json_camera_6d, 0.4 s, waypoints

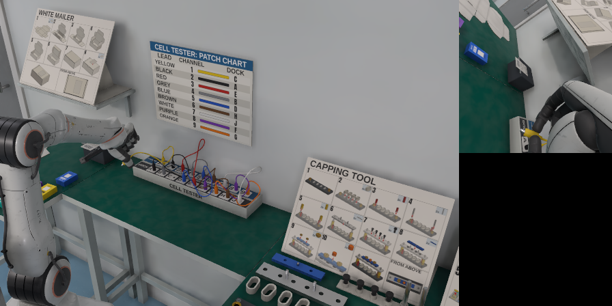R -353 27 1671, 29 61 74, -42 -61 67, 0, tips 24 52 154, 26 79 157, 9 64 89, -14 61 79, -31 59 72. Base. Camera 983, -1 -87 -49
{"arm": {"position": [-0.353, 0.027, 1.671], "rotation": [-0.857, 0.509, -0.080, -0.424, -0.607, 0.672], "gripper": 0.000, "thumb": [0.024, 0.052, 0.154], "index": [0.026, 0.079, 0.157], "middle": [0.009, 0.064, 0.089], "ring": [-0.014, 0.061, 0.079], "little": [-0.031, 0.059, 0.072]}, "base": [0.000, 0.000, 0.000]}

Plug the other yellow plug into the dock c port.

{"arm": {"position": [-0.267, 0.033, 1.676], "rotation": [-0.688, 0.645, 0.333, -0.197, -0.608, 0.769], "gripper": 0.001, "thumb": [0.026, 0.061, 0.149], "index": [0.028, 0.069, 0.152], "middle": [0.009, 0.064, 0.089], "ring": [-0.014, 0.061, 0.079], "little": [-0.031, 0.059, 0.072]}, "base": [0.000, 0.000, 0.000]}
